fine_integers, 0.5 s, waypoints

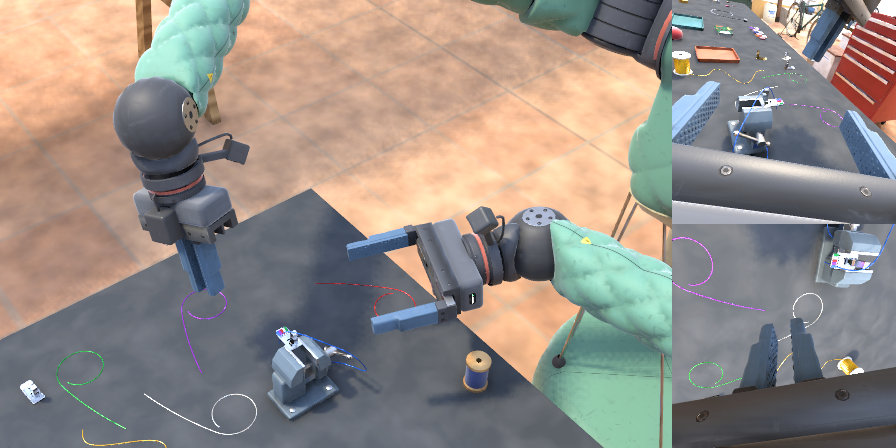R 874 -307 933, 4 31 -95, -18 94 30, 14. L 746 -167 931, 83 -54 -11, -54 -84 0, 110. Camera 1305 328 1724, -52 -51 -68, -70 71 0
87447,-30747,93310,-2655,30249,4780,1400,74594,-16730,93148,20130,-5989,17972,11000

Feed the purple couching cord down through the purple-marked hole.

88692,-32159,90895,-12028,28542,1108,1400,74578,-16718,93167,20136,-5986,17968,11000
